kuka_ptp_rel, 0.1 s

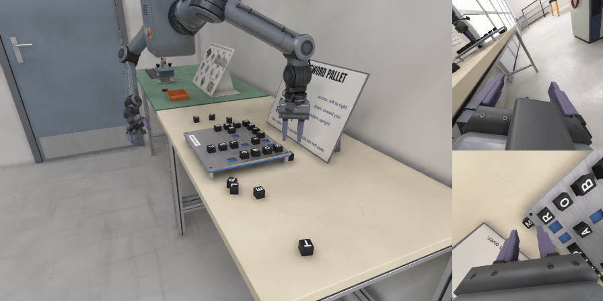R joints 42 105 -69 101 -62 6 32, 262 -633 925, 0 0 -100, -85 53 0, 38. L joints -47 35 -58 88 -18 32 -78, -191 -19 769, 8 -98 -20, -79 6 -60, 94. Torso joints 448. Base. Camera -263 -1388 1324, 32 84 -45, 93 -36 -2

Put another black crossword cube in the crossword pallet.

R: PTP_REL {A1 0.54, A2 -0.21, A3 -0.25, A4 -0.23, A5 -0.54, A6 -0.01, A7 10.46}
